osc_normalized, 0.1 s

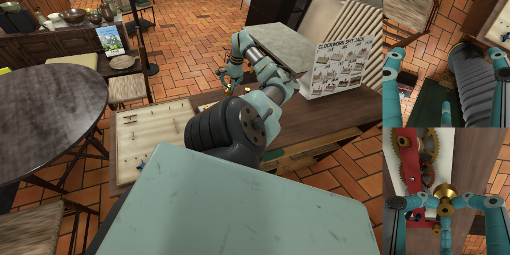R 70 -771 117, 0 0 -100, 21 -98 0, 21, tips 0 -20 131, 16 8 131, -15 8 132. L 487 57 375, 0 0 -100, 0 -100 0, 142, tips 0 82 147, 71 -41 147, -71 -41 147. Base. Head -71 53. Camera 48 -72 654, 19 -57 -80, -95 -33 0

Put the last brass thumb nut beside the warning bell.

[-0.002, 0.004, -0.001, 0.000, 0.000, 0.240, 0.68, 0.000, -0.009, 0.000, 0.007, 0.006, -0.006, -0.007, 0.006, -0.006, 0.000, 0.000, 0.000, 0.000, 0.000, 0.000, -1.00, 0.000, 0.000, 0.000, 0.000, 0.000, 0.000, 0.000, 0.000, 0.000, 0.000, 0.000, 0.000, 0.000, 0.000]
